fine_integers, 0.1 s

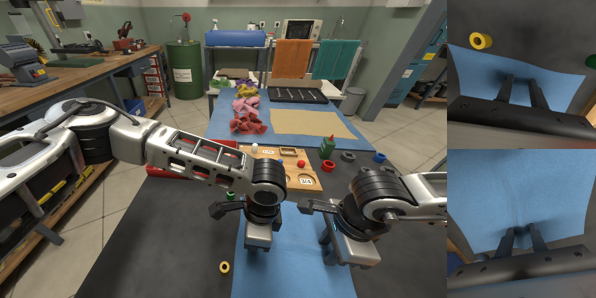R 280 -237 13, 0 0 -100, 99 -16 0, 32. L 308 -70 13, 0 0 -100, 99 -15 0, 32. Base. Head 0 39. Camera 125 0 438, 78 0 -63, 0 -100 0
27996,-23728,1345,23885,20361,-44,3185,30768,-7026,1344,23858,20419,-28,3211,0,0,0,2,6814

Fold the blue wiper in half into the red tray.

27998,-23727,1145,23903,20344,-68,2685,30698,-7003,1144,23876,20423,-41,2611,-3,-3,0,19,6814
